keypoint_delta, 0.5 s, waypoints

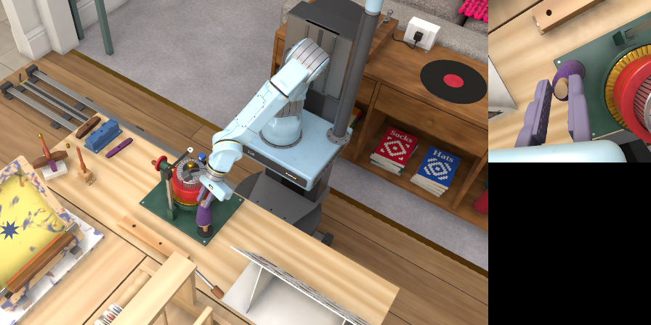R -78 1245 874, -38 86 -34, -65 1 76, 19. Base. Camera 1423, 3 77 63, 100 -4 0

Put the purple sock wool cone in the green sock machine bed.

R500515500498500504504500497 B500499500
